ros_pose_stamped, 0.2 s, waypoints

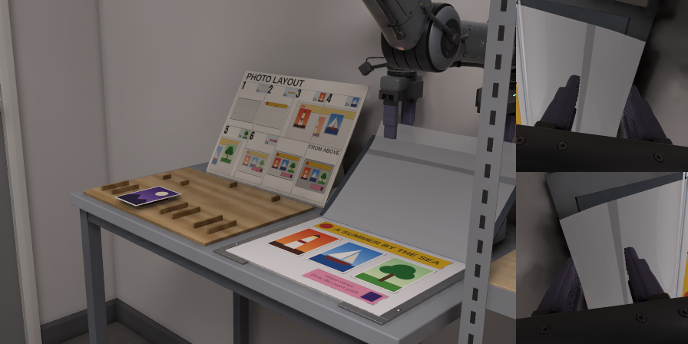R 642 -101 180, 0 0 -100, -99 -15 0, 52. L 607 126 179, 0 0 -100, 99 15 0, 52. Base. Camera -454 -856 478, 55 79 -27, 82 -57 0
right_pose: {position: {x: 0.6419, y: -0.1011, z: 0.1803}, orientation: {x: -0.759, y: 0.651, z: -0.001, w: 0.000}}
right_gripper: {position: 0.0522}
left_pose: {position: {x: 0.6068, y: 0.1262, z: 0.1791}, orientation: {x: -0.650, y: -0.760, z: -0.002, w: 0.001}}
left_gripper: {position: 0.0516}
base: {forward: 0.0000, left: 0.0000, turn_left: 0.000}

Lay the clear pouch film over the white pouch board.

right_pose: {position: {x: 0.6271, y: -0.1040, z: 0.1932}, orientation: {x: -0.759, y: 0.651, z: 0.000, w: -0.001}}
left_pose: {position: {x: 0.5922, y: 0.1241, z: 0.1926}, orientation: {x: -0.652, y: -0.759, z: 0.001, w: 0.001}}
